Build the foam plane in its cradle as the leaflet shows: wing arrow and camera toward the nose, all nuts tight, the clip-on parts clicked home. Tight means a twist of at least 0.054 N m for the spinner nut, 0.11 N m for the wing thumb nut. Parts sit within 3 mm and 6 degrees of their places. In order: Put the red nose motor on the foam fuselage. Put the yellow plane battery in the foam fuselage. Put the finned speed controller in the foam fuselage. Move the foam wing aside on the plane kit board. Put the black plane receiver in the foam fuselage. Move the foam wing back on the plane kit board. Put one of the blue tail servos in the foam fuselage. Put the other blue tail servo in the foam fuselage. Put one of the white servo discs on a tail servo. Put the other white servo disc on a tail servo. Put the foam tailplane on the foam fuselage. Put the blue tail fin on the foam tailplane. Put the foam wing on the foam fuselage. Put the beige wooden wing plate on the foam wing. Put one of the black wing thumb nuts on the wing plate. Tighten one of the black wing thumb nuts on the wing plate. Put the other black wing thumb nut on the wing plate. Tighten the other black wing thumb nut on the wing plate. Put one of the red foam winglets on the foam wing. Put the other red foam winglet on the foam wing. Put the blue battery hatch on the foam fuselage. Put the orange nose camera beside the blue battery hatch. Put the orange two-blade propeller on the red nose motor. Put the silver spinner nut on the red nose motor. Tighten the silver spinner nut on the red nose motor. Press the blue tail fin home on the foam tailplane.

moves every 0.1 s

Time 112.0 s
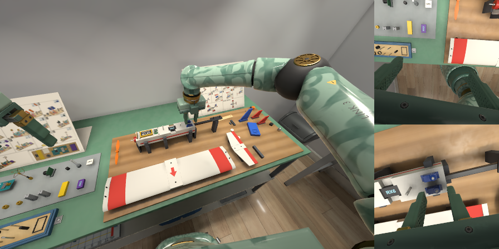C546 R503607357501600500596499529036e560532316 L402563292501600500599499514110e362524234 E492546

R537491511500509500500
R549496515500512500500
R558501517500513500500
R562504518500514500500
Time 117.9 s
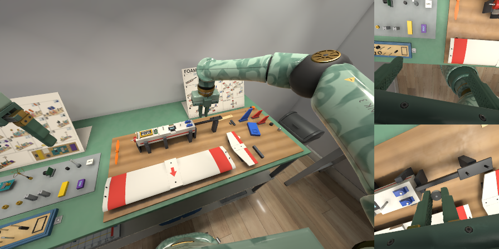C546 R514604363502600499598498520016e566531315 L402562292501600500599499514110e362524233 E492546

R451500492500488501500
R464500494500491500500
R477500497500495500500
R489501498
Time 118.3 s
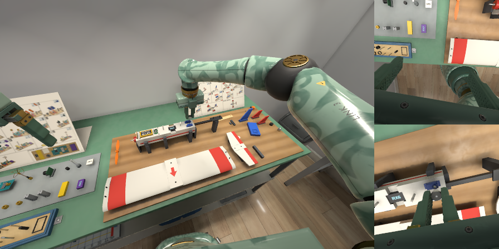C546 R501605361502600499595498531016e553533316 L402562292501600500599499514110e362524234 E492546

R497501499500499501500
hold
hold
R501501500
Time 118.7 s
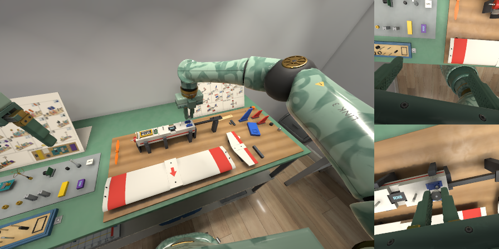C546 R500605361501600499595499531016e553534316 L402562292501600500599499514110e362524233 E492546

R501503501
R501507502
R501509501501500501500
R500509500
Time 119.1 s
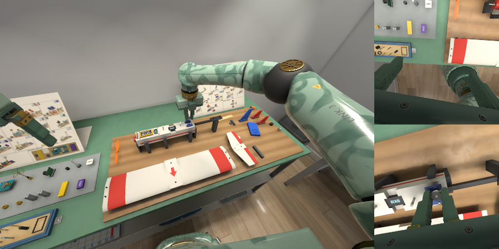C546 R501608362501600499595500531016e553536316 L402562292501600500599499514110e362524233 E492546

R500508500
R500505500
hold
hold
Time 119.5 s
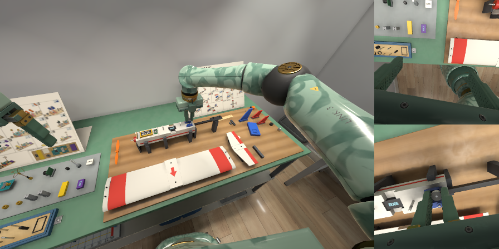C546 R501610362501600500595500531016e553537316 L402562292501600500599499514110e362524234 E492546

R500502499
R500505499
R500508500
R500511500
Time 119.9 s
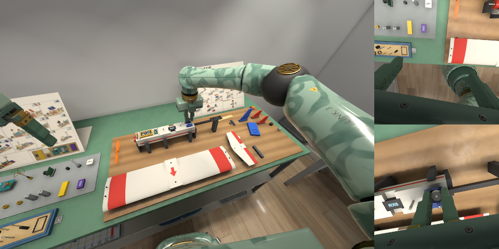C546 R500610362500600500595500531016e553537316 L402562292501600500599499514110e362524234 E492546

R500512499
R501512499
hold
R501509499
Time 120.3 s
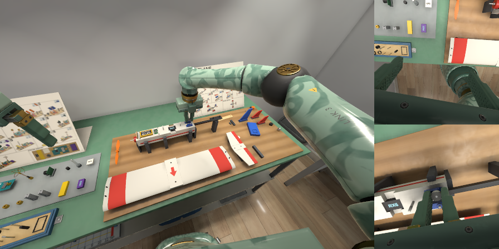C546 R500611363500600500595500531016e553538317 L402562292501600500599499514110e362524234 E492546

R501505499e497500501
R501500499e497496501
R500497499
R500495499
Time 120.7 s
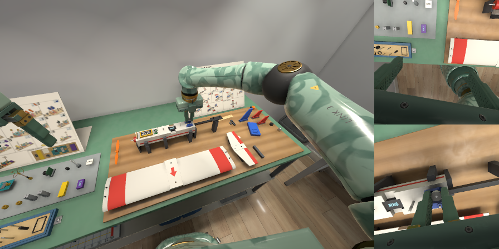C546 R500610362501600500595500531016e553536316 L402562292501600500599499514110e362524233 E492546

hold
hold
hold
R501501500
R501502500
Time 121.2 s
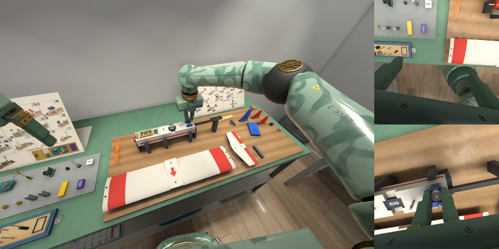C546 R501609362501600500595500531016e553536316 L402562292501600500599499514110e362524233 E492546

R500502500
R500502500
hold
R500500499501500500500
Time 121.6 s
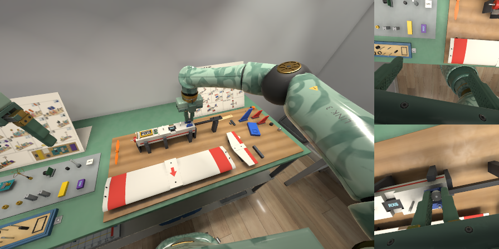C546 R500610362501600500595500531016e553536316 L402562292501600500599499514110e362524233 E492546

hold
hold
hold
R501500500500500500514
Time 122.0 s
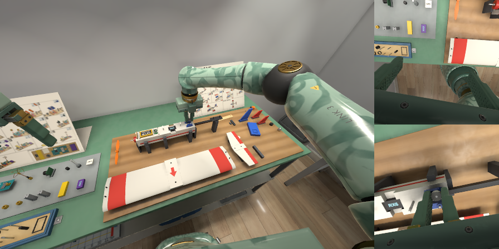C546 R500610362501600500595499531016e553536316 L402562292501600500599499514110e362524233 E492546

hold
hold
hold
R500499499
R500496499
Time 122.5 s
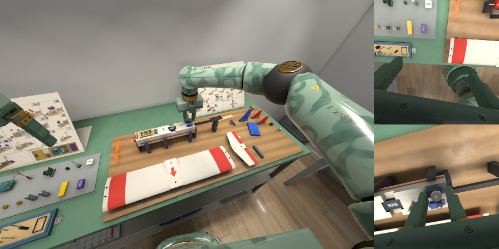C546 R501610362501600500595499531030e553536316 L402562292501600500599499514110e362524233 E492546

R500492500
R501487500500501500500
R504483499500502500500
R513482499500507500500
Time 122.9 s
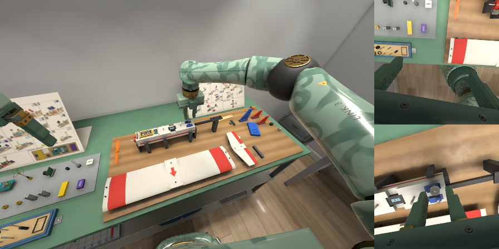C546 R502605362501600501596499529030e554533316 L402562292501600500599499514110e362524233 E492546

R523484498499514500500
R537490498499523500500
R549498497500530500500
R557504497500535500500
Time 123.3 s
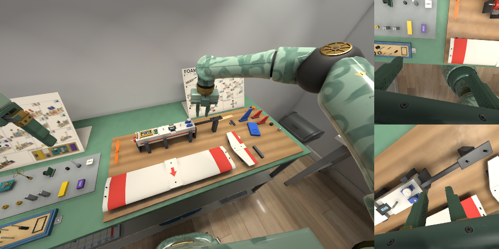C546 R519602361501600501600499493030e568528314 L402562292501600500599499514110e362524233 E492546

R560508497499537500500e542489489
R560512497499538500500e540495488
R559514497499537500500e541505487
R559518497499536500500e540511486
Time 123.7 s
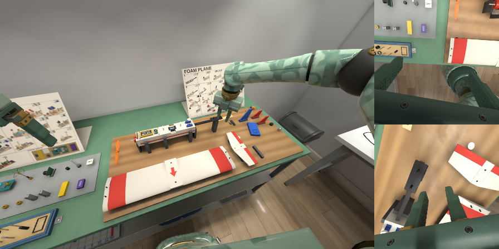C546 R544607360500600500581500442030e586526309 L402562292501600500599499514110e362524233 E492546

R557522497500535500500e538518485
R554527497500533499500
R549529498500531499500
R540528498500525500500e519519490
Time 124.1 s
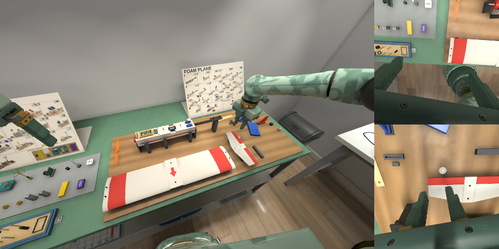C546 R566619359501600500545499411030e599533304 L402562292501600500599499514110e362524234 E492546

R531525498500519500500e514518492
R519519499500512500500e507513496
R509512500500506500500
R503506499
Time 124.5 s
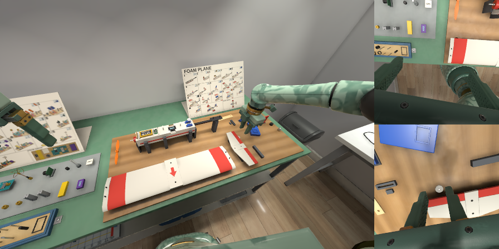C546 R573626358500600499531499405030e603539301 L402562292501600500599499514110e362524233 E492546

hold
hold
hold
R498500500
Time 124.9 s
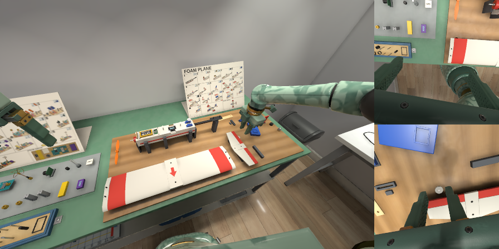C546 R573626358501600499531499405030e603539301 L402562292501600500599499514110e362524233 E492546

R497501499
R494503497501500499500
R492505495
R492506495500500499500
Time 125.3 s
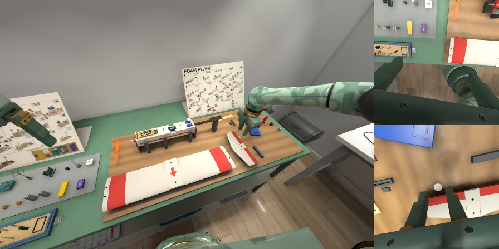C546 R570628357502600500531499405030e602539302 L402562292501600500599499514110e362524233 E492546

R494508496
R496511498
R498513499
R500514500
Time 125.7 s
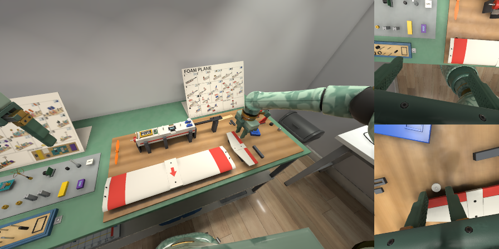C546 R569633356502600499531499405030e601541303 L402562292501600500599499514110e362524233 E492546

R500515500
R500516500
R500515499
R500509499
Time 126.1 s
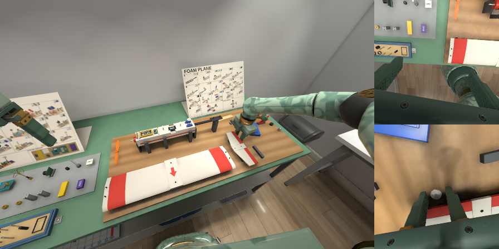C546 R569639356502600499531499405030e599545304 L402562292501600500599499514110e362524233 E492546

hold
hold
hold
R500500500500500500470
hold
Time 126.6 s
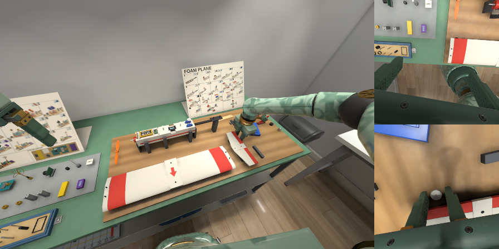C546 R569639356502600500531499405017e599546304 L402562292501600500599499514110e362524233 E492546

hold
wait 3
R501494500
R500487500
R499477500
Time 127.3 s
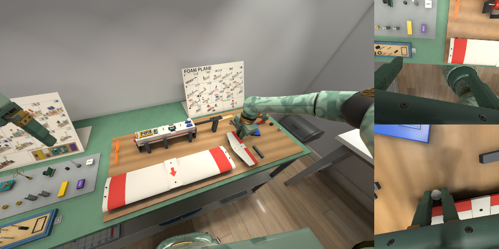C546 R569637356502600500531499405016e600544303 L402562292501600500599499514110e362524233 E492546

R497469499500498500500
R489463499500492500500
R479462498499485500500
R466465499499477499500
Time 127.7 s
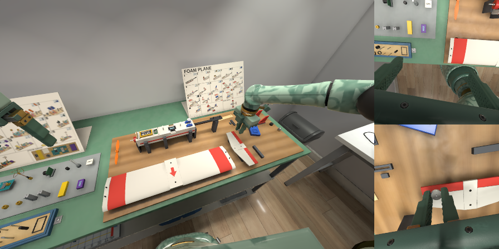C546 R564623356502600500542499409016e601537303 L402562292501600500599499514110e362524234 E492546

R455470499499470499500e478483512
R448474498499465500500e472486515
R445475498499463500500e470493515
R443476498499462500500e468496514
